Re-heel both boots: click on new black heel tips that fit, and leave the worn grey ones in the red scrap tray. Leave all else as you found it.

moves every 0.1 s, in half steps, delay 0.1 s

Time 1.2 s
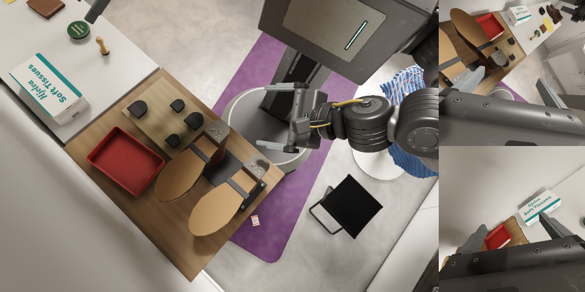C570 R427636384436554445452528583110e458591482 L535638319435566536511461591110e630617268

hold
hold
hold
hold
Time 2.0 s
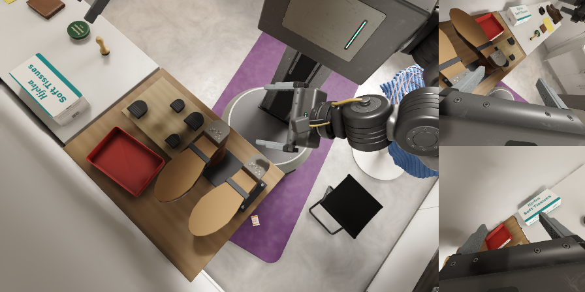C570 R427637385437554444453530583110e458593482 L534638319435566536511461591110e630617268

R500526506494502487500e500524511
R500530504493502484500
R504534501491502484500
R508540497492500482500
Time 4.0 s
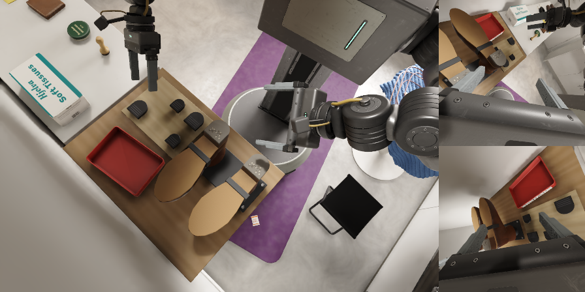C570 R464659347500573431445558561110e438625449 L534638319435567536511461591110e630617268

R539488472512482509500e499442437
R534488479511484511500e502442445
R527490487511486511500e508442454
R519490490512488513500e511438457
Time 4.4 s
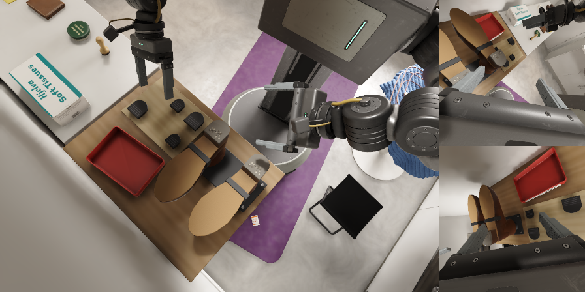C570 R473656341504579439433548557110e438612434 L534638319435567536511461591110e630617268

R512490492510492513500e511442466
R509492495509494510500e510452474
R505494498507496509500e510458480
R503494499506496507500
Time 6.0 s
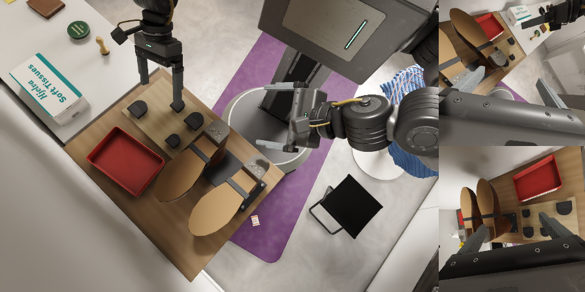C570 R476654340498585447426534557110e442596422 L535638319435567536511461591110e632617268

R574500465520502510480e562404393 L548488489
R587500459523504513500e586392377 L559484487
R589500460525504514491e604400374 L568480486
R586500463523504513500e613410390 L574478486
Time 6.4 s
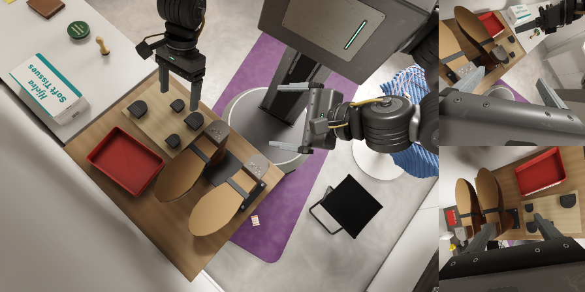C570 R489653334492590457425523562090e452582405 L543636318435566536511461591110e639616268

R577500468520504510496e609430410 L581476487
R567502473516504509500e596452426 L583474486
R555502476514502508500 L586474485
R542502480510500506500 L584474484
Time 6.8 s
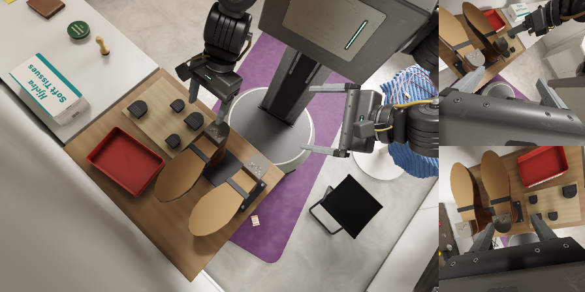C570 R505653327483594470425508566077e473568385 L559630315434566536511461591110e656614269

R531500487509500504500e551478475 L581474485
R520500493506502502500e542476491 L575476485
R510500496e530478499 L570478487
R505502498502500501500e516486502 L560482489
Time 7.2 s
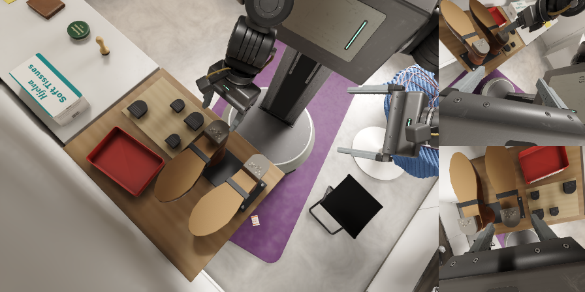C570 R512653324479595477426500567077e485564378 L577624311434566536511461591110e677613275

L549486491
R500504500 L535492493
L521494496
L512498498
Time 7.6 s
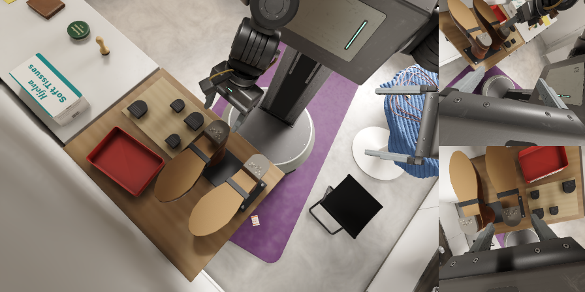C570 R512653323479595478426500567077e486564378 L586621309434566536511461591110e685613279

hold
hold
hold
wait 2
L499504502
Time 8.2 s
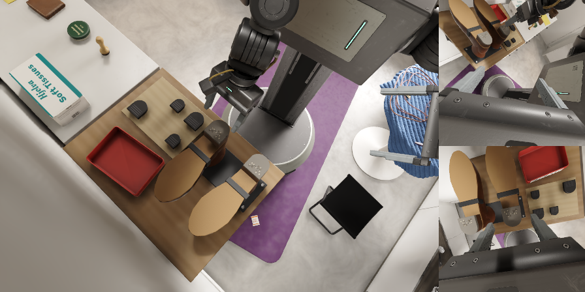C570 R512653323479595478426500567077e486564378 L587621309435566536511461591110e685613279

hold
hold
hold
R499516497500500500495
R498530495
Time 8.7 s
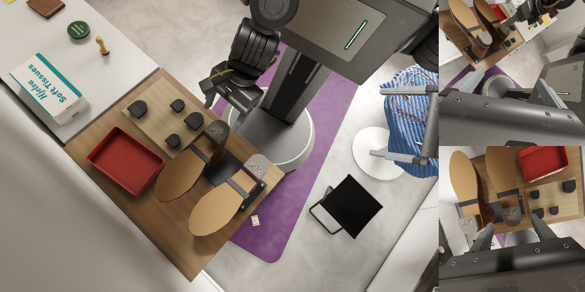C570 R512653323479595478426500567077e486564378 L587621309435566536511461591110e685613279

R496546494
R495554491498500499500
R495554491
R494546493
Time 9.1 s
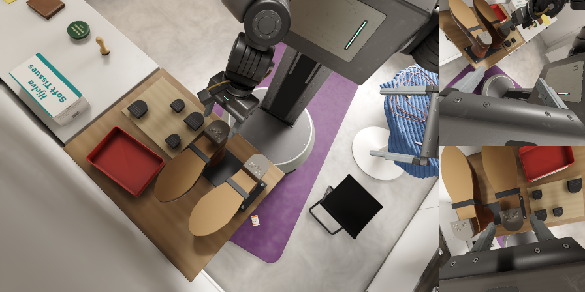C570 R511663322480595477426500567072e484570372 L587621309435566536511461591110e685613279

R495532496
R497524497
hold
R498506499
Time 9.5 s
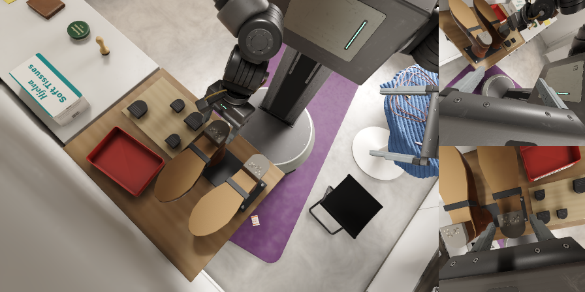C570 R511668321480595477426500567072e483574370 L587621309435566536511461591110e685613279

hold
R500502500500500500469
hold
hold
hold
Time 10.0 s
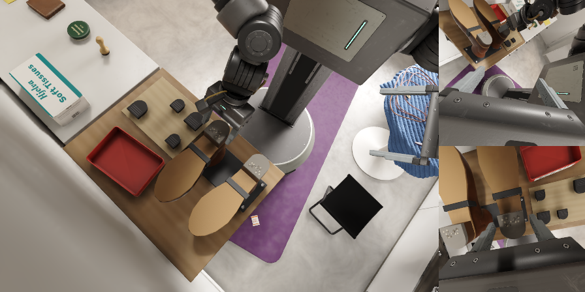C570 R511668321480595477426500567064e483574370 L587621309435566536511461591110e685613279

hold
R499502502
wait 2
R499498502
R499494502
R499488502
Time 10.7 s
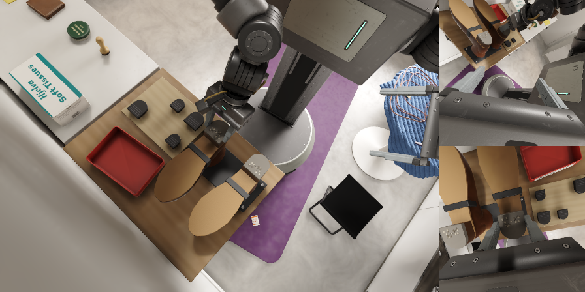C570 R511668321480595477426500567053e483574370 L587621309435566536511461591110e685613279

R499482502
R499476502
R499474502
R499474502e510472517
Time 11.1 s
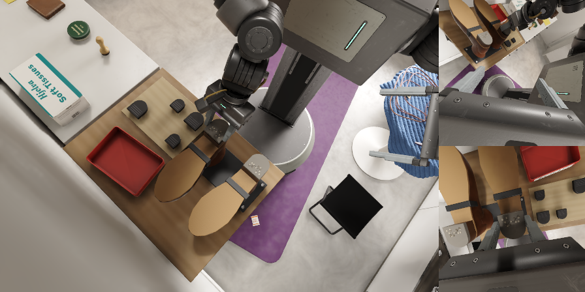C570 R511665321480595477426500567053e483572372 L587621309435566536511461591110e685613279

R500480500
R501484498
R500486500
R500490500
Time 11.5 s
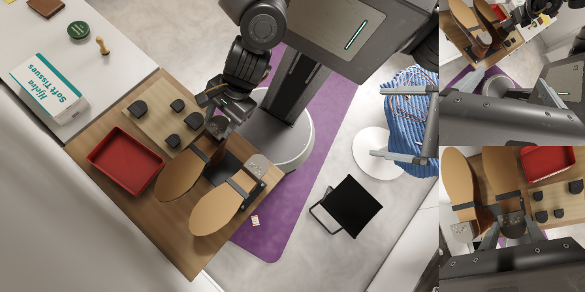C570 R511661321480595477426500567053e484569373 L587621309435566536511461591110e685613279

R500494500
hold
hold
R500502500
hold
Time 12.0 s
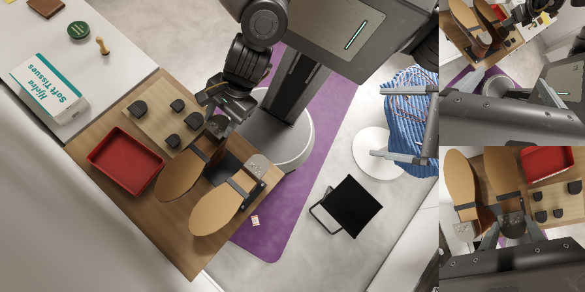C570 R511660321480595477426500567053e484568374 L587621309435566536511461591110e685613279

hold
R494484500
R484468498
R454466490
R423476482500498500500
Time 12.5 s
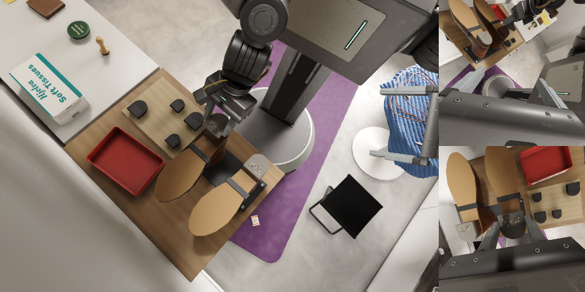C570 R509657320480595477426500567053e484567376 L587621309435566536511461591110e685613279

R399498477
R390518473500498500500
R392536474500498500500e457530515
R396548474500496500500e460534510
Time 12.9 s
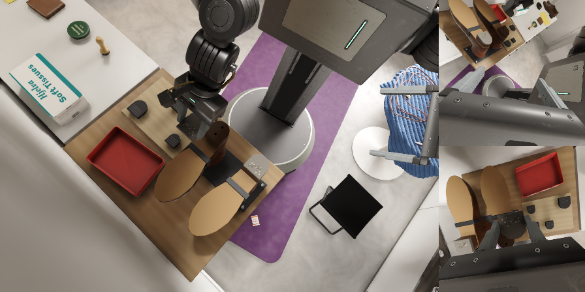C570 R489656315481595477425500566053e473572382 L587621309435566536511461591110e685613279

R400556475
R406564478500496500500 L500502500
R409574479
R416582479500496500500
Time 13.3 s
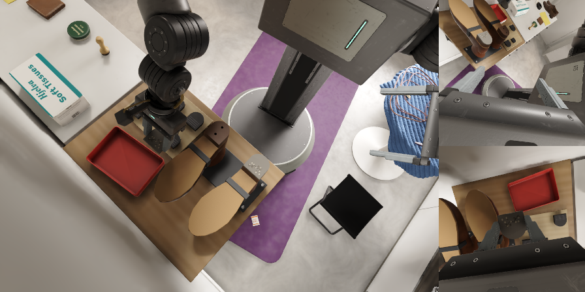C570 R469667311482596478423500564053e465582381 L587621309435566536511461591110e685613279

R424590480e468572489
R434594482500496500500e471576486
R446600485
R459598490
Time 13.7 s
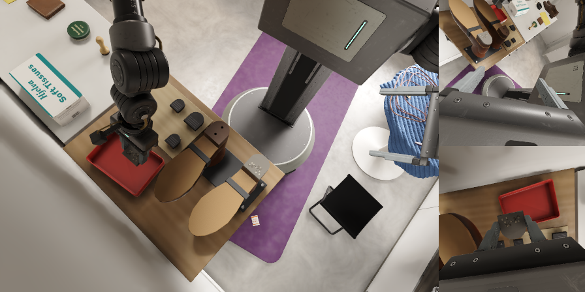C570 R455682307482596478422500563053e460593379 L587621309435566536511461591110e685614279

R477586493e484568491
R489566496
R496544499
R501526498
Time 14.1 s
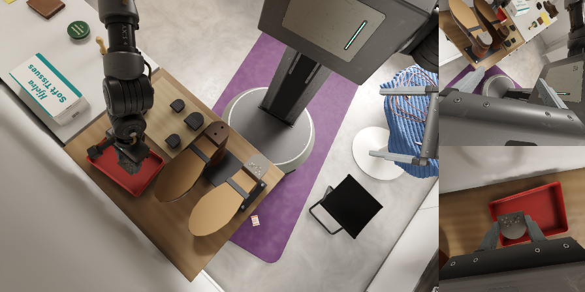C570 R449699306482596478422500562053e457607377 L587621309435566536511461591110e685614279

hold
R502504501
R500502500
hold
hold
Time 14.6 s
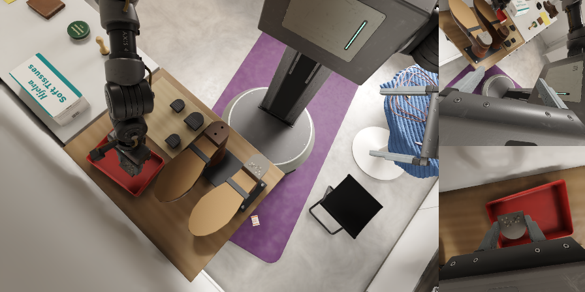C570 R449702306482596477422500562053e457610376 L587621309435566536511461591110e685614279

R501514503
R501528503
R501544503
R499550502
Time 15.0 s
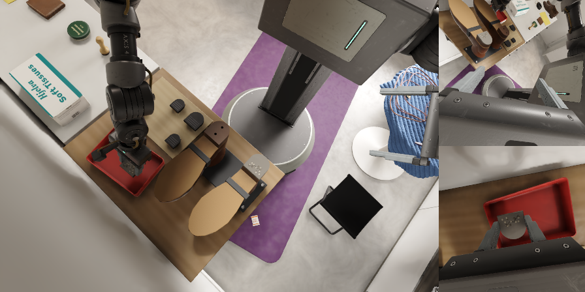C570 R449707306482596478422500562053e457613376 L587621309435566536511461591110e685614279

R499546502
R499536502
R500524500e498518499
R500516500500500500514e494518504
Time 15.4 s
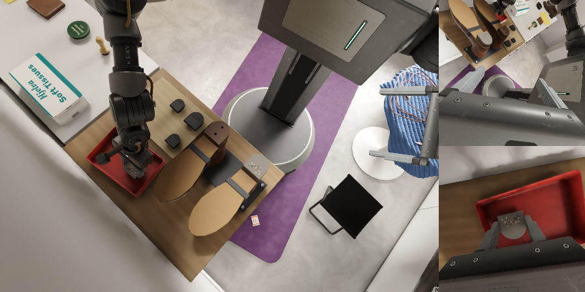C570 R449714306482596478422500562053e457618375 L587621309435566536511461591110e685614279

R500508500
hold
hold
hold
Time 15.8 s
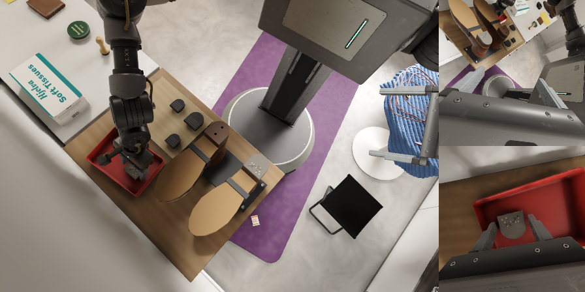C570 R449715306482596478422500562067e456620375 L587621309435567536511461591110e685613279

hold
R500502500
hold
hold
